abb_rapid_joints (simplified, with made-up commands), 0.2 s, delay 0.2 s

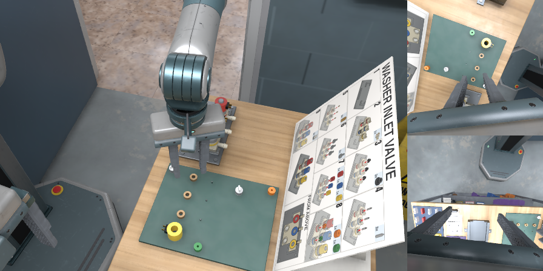R joints 101 56 -81 125 -75 101 -109, 475 -278 238, 0 0 -100, 0 100 0, 128. L joints 90 24 -90 101 -90 91 20, 588 65 109, -1 1 -100, -84 -54 0, 44. Torso joints 717. Camera 777 -346 776, -23 59 -78, 93 36 0
T_ROB_R: MoveAbsJ [100.8,56.0,-81.4,124.6,-75.0,100.9,-109.5], v10, fine, tool0;
T_ROB_R: g_MoveTo 128.0;
T_ROB_L: MoveAbsJ [89.6,24.0,-89.8,100.7,-90.4,90.6,19.5], v10, fine, tool0;
T_ROB_L: g_MoveTo 43.9;
Set_torso [717.4];

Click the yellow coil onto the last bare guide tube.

T_ROB_R: MoveAbsJ [100.8,55.9,-81.3,124.6,-74.9,100.9,-109.4], v10, fine, tool0;
T_ROB_L: MoveAbsJ [87.8,11.9,-91.6,91.5,-92.5,88.1,73.6], v300, fine, tool0;
